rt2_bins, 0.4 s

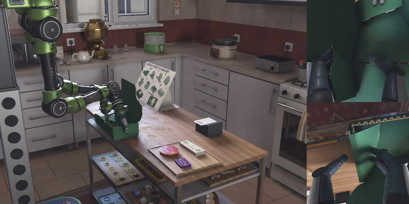R 445 -178 861, 22 9 -97, 0 100 10, 54, tips 0 -34 145, 12 38 146, -12 36 147. L 499 44 833, 36 -83 -43, -86 -12 -49, 61, tips 0 36 145, 12 -45 147, -12 -39 147. Base. Camera -244 -1893 1631, 43 84 -32, 89 -46 0

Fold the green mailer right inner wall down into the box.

0 131 131 108 122 134 128 174 128 130 128 128 126 128 128 125 128 128 128 128 128 128 128 126 128 128 128 128 128 128 128 128 128 128 128 128
